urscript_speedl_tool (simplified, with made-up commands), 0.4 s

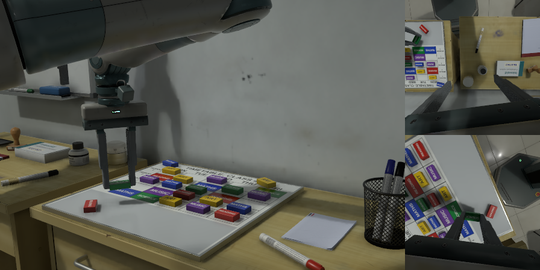R -185 299 924, 0 100 -1, -95 0 -32, 43. L -323 114 1227, 0 100 0, -88 0 48, 128. Base. Camera 1107, -1 22 98, 100 3 0

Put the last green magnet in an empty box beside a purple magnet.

right: speedl(in_tool([-0.161, -0.069, 0.022, 0.01, -0.01, 1.64]), a=5)
right: rq_move(174)
left: speedl(in_tool([0.000, 0.000, 0.000, 0.00, 0.00, 0.00]), a=5)
left: rq_move(0)
set_base([0.000, 0.000, 0.000])
